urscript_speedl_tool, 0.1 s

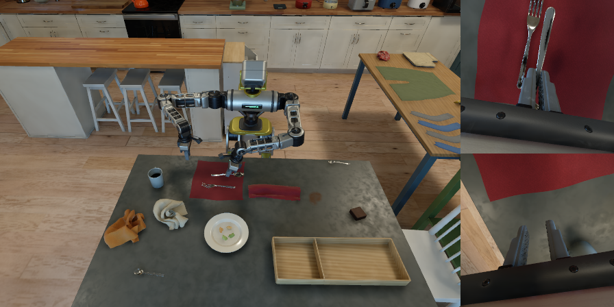R -255 1068 1138, 0 100 -1, -6 -1 -100, 26. L -23 1120 1044, -34 94 2, 6 0 100, 6. Base. Camera 1210, -1 68 73, 100 1 0

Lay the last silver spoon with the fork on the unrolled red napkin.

speedl(in_tool([0.000, 0.000, 0.000, 0.00, 0.00, 0.00]), a=5) # right
rq_move(194) # right
speedl(in_tool([0.136, -0.001, 0.160, 0.00, 0.00, 0.00]), a=5) # left
rq_move(246) # left
set_base([0.000, 0.000, 0.00])
